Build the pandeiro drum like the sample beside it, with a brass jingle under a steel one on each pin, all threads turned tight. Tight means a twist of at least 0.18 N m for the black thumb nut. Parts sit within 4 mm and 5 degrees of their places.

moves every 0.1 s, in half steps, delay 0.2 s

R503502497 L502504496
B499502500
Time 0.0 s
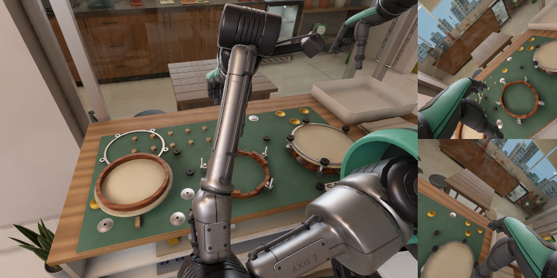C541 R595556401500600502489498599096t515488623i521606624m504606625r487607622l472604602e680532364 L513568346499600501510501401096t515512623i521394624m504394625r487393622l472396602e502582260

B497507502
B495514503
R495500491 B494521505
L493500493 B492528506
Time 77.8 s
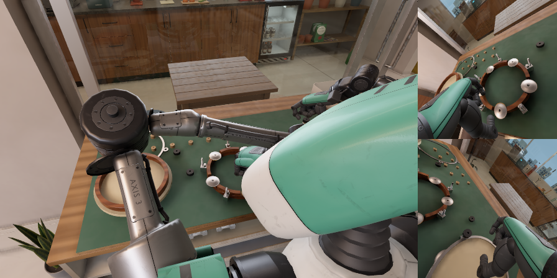C541 R582612399501600500438501579031t516515608i516579608m506544574r490540566l478539559e660584321 L528619346499600500567501426031t516485608i516421609m506456574r490460566l479461559e464553311

L502478496e495490491
Le496496496
hold
hold
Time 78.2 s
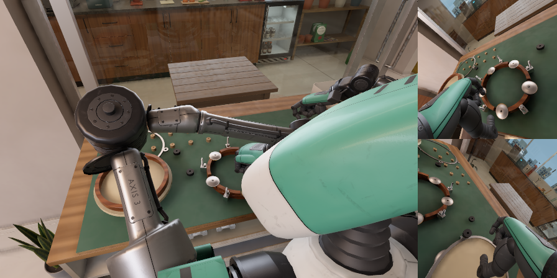C541 R582612399501600500438501579031t516515608i516579608m506544574r490540566l478539559e660584321 L528615345500600500567501426031t516485608i516421609m506456574r490460566l479461559e464550309

hold
hold
B494506499
B486516498
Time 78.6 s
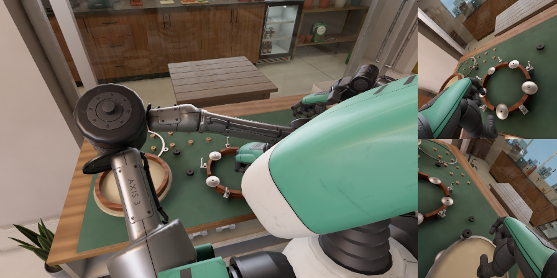C541 R582612399501600500438501579031t516515608i516579608m506544574r490540566l478539559e660584321 L528615346499600500567501426031t516485608i516421609m506456574r490460566l479461559e464550309

B479524497
B480523498
B488513499
hold
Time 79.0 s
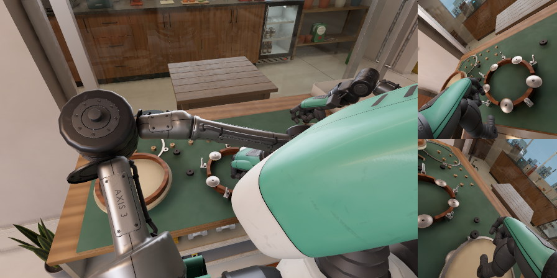C541 R577612390501600500439500579031t516515608i516579608m506544574r490540566l478539559e655584312 L522615337500600501567501426031t516485608i516421609m506456574r490460566l479461559e459550301

hold
hold
hold
hold
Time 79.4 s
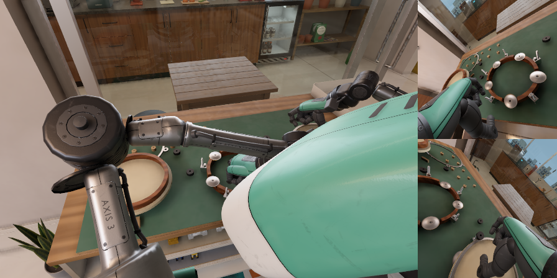C541 R578613390501600499439501579031t516515608i516579608m506544574r490540566l478539559e655584311 L523616338499600500567500425031t516485608i516421609m506456574r490460566l479461559e458550301

L500498494
hold
hold
hold
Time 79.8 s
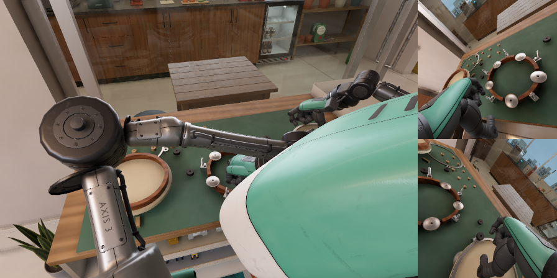C541 R577612389501600500439501579031t516515608i516579608m506544574r490540566l478539559e654584311 L522615337499600500567501426031t516485608i516421609m506456574r490460566l479461559e458550300

hold
R500502494 L499502496e496504501
Le505482488
Le514460474
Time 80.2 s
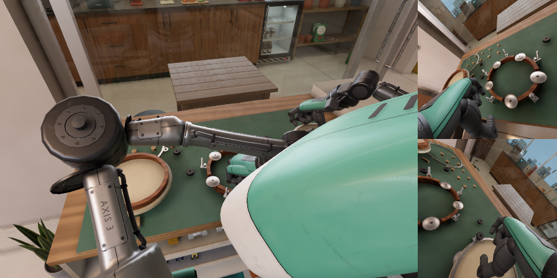C541 R577612389501600500439501579031t516515608i516579608m506544574r490540566l478539559e654584311 L522615337499600500567501426031t516485608i516421609m506456574r490460566l479461559e458549300

L502500496e522452467
L500498497e528452465
L500500497500500500500e532458466
R500500497 Le536462465
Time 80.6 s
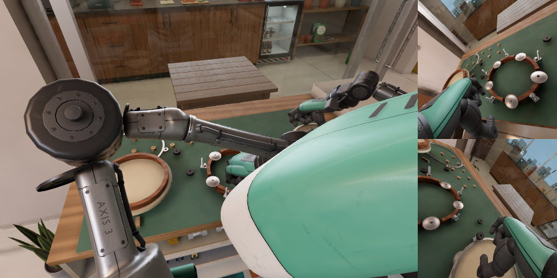C541 R577612389501600500439501579031t516515608i516579608m506544574r490540566l478539559e655584311 L521616337499600500567501426031t516485608i516421609m506456574r490460566l479461559e461541294

Rt500503499i500497500 L497498497t500498499i500503499e535466467
R492494494t501508499i501492500 L479494500500504500500t501492499i501508499e506480471
R481490488t500504500i500499500 L460488506500512500500t500497500i500501500e461506489
R464492481500496500500t500504499i500496499m500500499r500500499l501500499 L453492507500524500500t501496499i501504499m500500499r500500499l500500499e426534510
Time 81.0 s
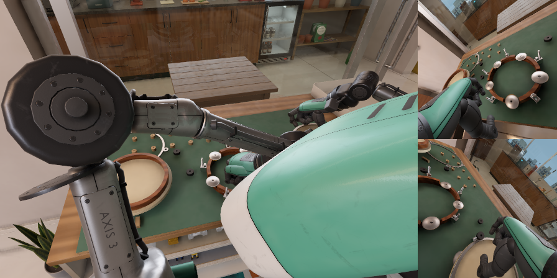C541 R577613389501600500439501579029t516516607i516577608m506544574r490540566l478539559e654584311 L521615337499600500566501425030t516484607i516422608m506456574r490460566l479461559e468530283

R450494477500494500500t500502499i500496499m500499500r500501500l501500500 L458496507500534500500t501498500i501504500m500500501r500500501l501500500e408550520
R442496474500492500500i501495500m500499500r500500501 L464500505500538500500e402566523
R439496471500490500500t501502500i501496500m500500501r500500501 L466498504500540500500t500498500i500504500m500500501r500500501l500500501e400578520
R438498469500488500500i500498500 L461498505500540500500e400588511
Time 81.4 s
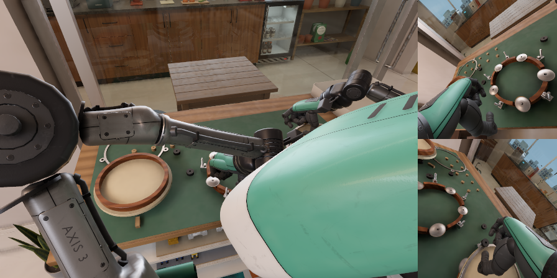C541 R567611386501600500436501577020t516522606i517571607m506543574r490540566l479539559e652582315 L511614339499600501549501413021t517478607i517429608m506456574r490460566l479461559e452535279

R435498469500490500500t500499500 L456498507500540500500t500500499e404594500
R435502469500490500500t500503499i500496499m500500498r500500498l500500499 L451500508499540499500t500497499i501504499m500500498r500500498l500500498e413594489
R435500469500492500500t500501500i500499500m500500499r500500499l500500501 L449500508499540499500t500499500i500501500m500500499r499500500l501500500
R437500468501492501500t500503499i500497499l500500499 L446500508500542500500t500498500i500503499r500500499l500500499
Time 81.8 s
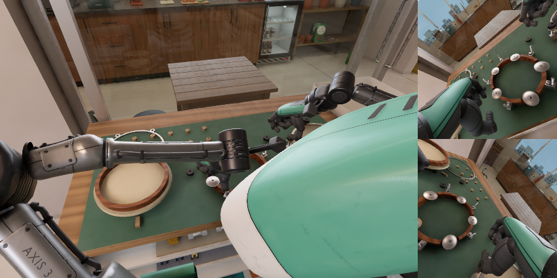C541 R554611380501600500431501572018t517523606i517568607m506543574r490540566l479539559e646580321 L502614341499600500523500403018t517476606i517431607m506456574r490460566l479461559e432551276

R437502468501492501500t500501501i500502501m500500501r500500501l500500501 L446500508500542500500i499499500m500500501r500500501l500500501
R437500471499490501500 L443498511500540500500i500499500
R435500472499490501500 L441500512500540500500
R437500471500492500500 L443500511500542500500
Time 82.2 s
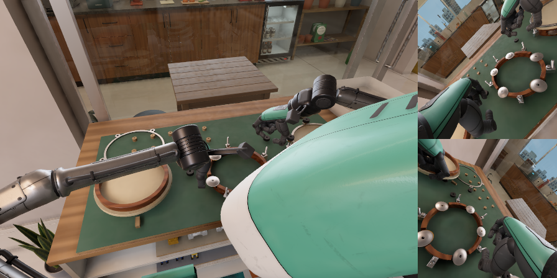C541 R541611375501600500427501568015t517526606i517568608m506543574r490540566l479539560e639579327 L491613343499600500495500400015t517474606i517432607m506456574r490460566l478461559e420564264

R438500469501492501500e440492538 L443498511501542499500
R438498469501492501500 L441498509501540499500
R437500471500492500500 L441500509500540500500
R435502469499492501500 L441500509500542500500
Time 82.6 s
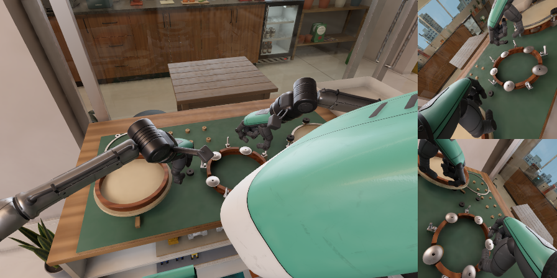C541 R530611370501600500423500564015t517526607i517569608m506543574r490540566l479539560e633577331 L480613346500600501470501405016t517474606i517432607m506456574r490460566l478461560e416572257

R437502471499492501500 L443500511500542500500
R437500471501492501500e436500527 L443500511500542500500
R437500471501490501500e433498524 L444500509501542501500e506496537
R435500469500490500500 L443500508501542501500e507490542
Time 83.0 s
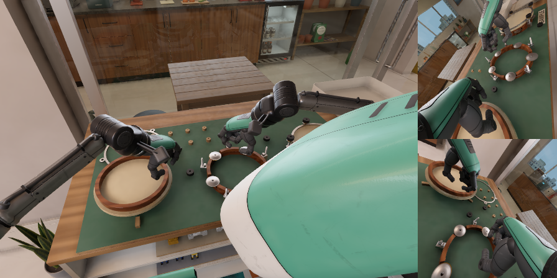C541 R515611364501600500419501559015t517526607i517569608m506543574r490540566l479539560e620574337 L467613349500600500442500419016t517474606i517432607m506456574r490460566l478461560e414579252

R435500469500492500500 L441498509500542500500
R437500468500492500500 L441500509499540501500
R437500471500492503500 L443500511500540500500
R437500471500492503500 L444500509500542500500
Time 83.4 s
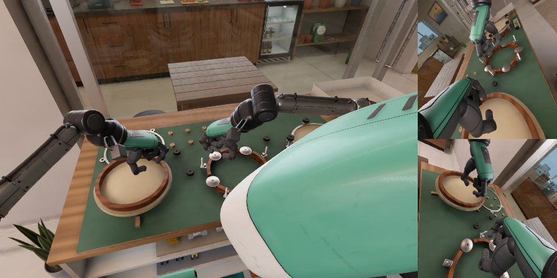C541 R502611359501600500416501554015t517526607i517569608m506543574r490540566l479539560e608572340 L455613351500600500421500439016t517474606i517432607m506456574r490460566l478461560e414579254

R437502471500492500500e433506509 L444500509500542500500
R438502469500492500500e430506506 L444500509500542500500
R438502469501490501500e432512505 L446502508500540500500
R435504469501490501500e433518503 L450504507500540503500
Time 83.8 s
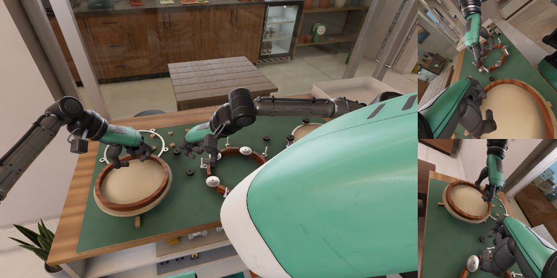C541 R491611354501600500413501549015t517526607i517569608m506543574r490540566l479539560e599571341 L445613354500600500408500460016t517474606i517432607m506456574r490460566l478461560e415578259

R437508471500490500500e431518500 L454504506500540503500
R442510471499490501500e438522499 L459504505499542501500
R448514474500490503500e445524498 L460506503500542500500
R456518478501492501500 L464510502499540501500
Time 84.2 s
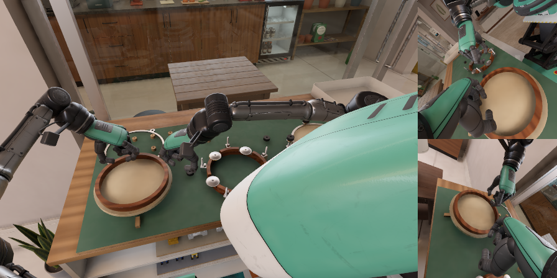C541 R476612348501600500409501542015t517526607i517569608m506543574r490540566l479539560e584571340 L433614356500600500400500491016t517474606i517432607m506456574r490460566l478461560e419576271

R464522481501494501500 L467510502499538501500
R471528483500494500500 L467520500499540501500
R478532487500494500500 L470530500499540501500
R486530491 L482534495497532500500e572508599
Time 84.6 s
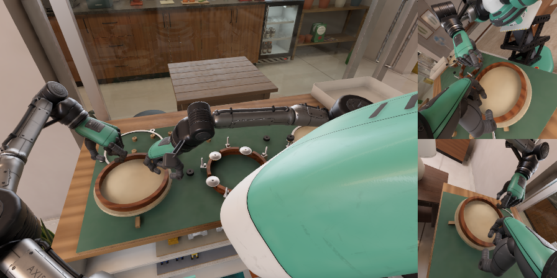C541 R468616345500600500407500538015t517526607i517569608m506543574r490540566l479539560e576573339 L425616358500600500402500519016t517474606i517432607m506456574r490460566l478461560e424576282

R495526494499496501500 L498532489497524500500e569492586
R500516494 L504516486500516503500e561490572
L511506485500510503500e552506561
hold
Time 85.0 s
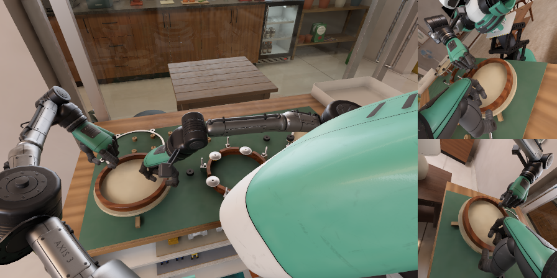C541 R466621344500600500406500535015t517526607i517569608m506543574r490540566l479539560e575576340 L420621359501600500406501535016t517474606i517432607m506456574r490460566l478461560e430572290

hold
hold
hold
hold
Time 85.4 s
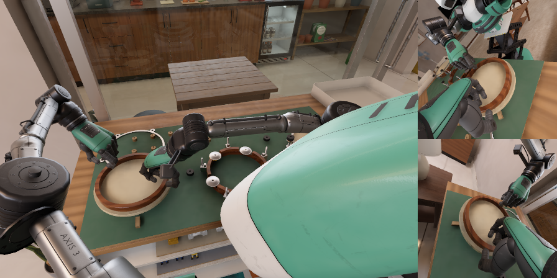C541 R466621344500600500406500535015t517526607i517569608m506543574r490540566l479539560e575576340 L420621359500600500406500535016t517474606i517432607m506456574r490460566l478461560e431571291

L518508481
L518510481
hold
hold
R502504496 L517508483
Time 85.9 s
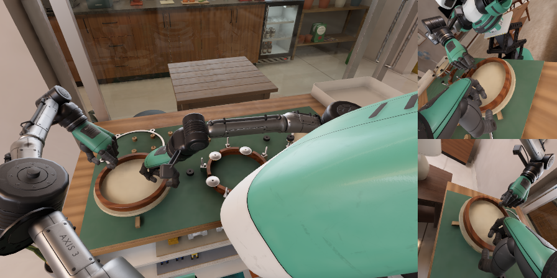C541 R466621344500600500406500535015t517526607i517569608m506543574r490540566l479539560e575576340 L420621359500600500406500535016t517474606i517432607m506456574r490460566l478461560e431571290

R500512494503500500500 L517518483
R499522493504500502500 L518528484
R499526493 L518532484499504501500
R500524494t501503500i500497500 L518530484t500498500i500502500
R502516496t501505500i501495500 L515522484t501495500i501504500e526544544
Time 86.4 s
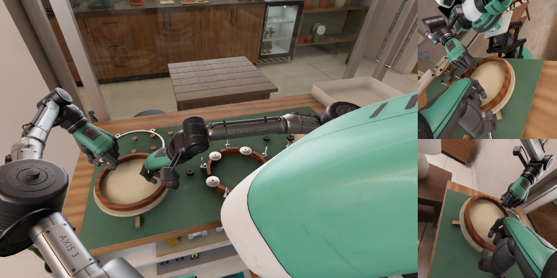C541 R466623344500600501406499535015t517526607i517569608m506543574r490540566l479539560e575577340 L420623359500600500406500535016t517474606i517432607m506456574r490460566l478461560e431571290

R502508496i501495500 Le527544546
Ri500495500 Li500504500
Ri500495500 Li500504500
Rt500501500i500495500 Lt500499500i500504500
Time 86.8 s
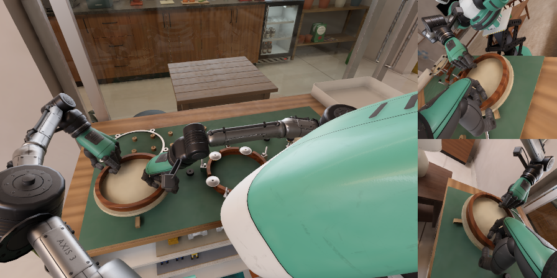C541 R466627344499600502406499535009t518530607i518564608m506543574r490540566l479539560e575578340 L420627359499600500406500535010t517471606i518435607m506456574r490460566l478461560e429574289

Rt500502500i501494500 Lt500498500i501504500
Rt500504500i501494500 Lt500497500i501504500
Ri501494500 Lt500497500i500504500
Rt500504499i500500499 Lt500497500i500505500
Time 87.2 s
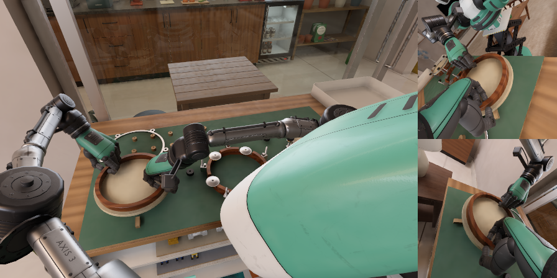C541 R466627344499600502406499535003t518532607i518558608m506543574r490540566l479539560e575578340 L420627359500600500406500535005t518468606i518440607m506456574r490460566l478461560e429574289

R502498496t500501498i500497498r500500499l500500499 L516502485t500497500i500499500
R502486496t500503497i501494496m500500497r500500497l500500498e494506500 L516492485t500497500i500499500
R509474498t501505496i502491495l501500497e500498500 L523478487t500500499i500502499e536524546
R539472505t501506497m500500497r500500497e534500508 L554476495t500498498i501507497m500500498r500500498l500500498e532522542
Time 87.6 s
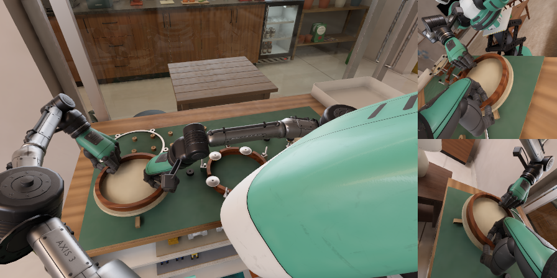C541 R466627344499600501406499535001t518534606i518556608m506543574r490540566l479539559e575578340 L420627359499600500406500535002t518465606i518441608m506456574r490460566l478461560e429574289

R577480512t501507497i502491495m500500497r500500497l501501497e570510515 L588484502499502499500t501496497i502509496m500500497r500500497l501500497e530514540
R606488520t500507497i501491495m500500497r500500497e595518517 L613494512500502500500t501494497i502508496m500500497
R618496524m500500497r500500497l500500498e606520510 L621498518i501505498m500500497r500500497l501499497
R620500524m500500497r500500497l500500498e612522502 L621502518t499500503i499500503m500500503r500500502l500500503
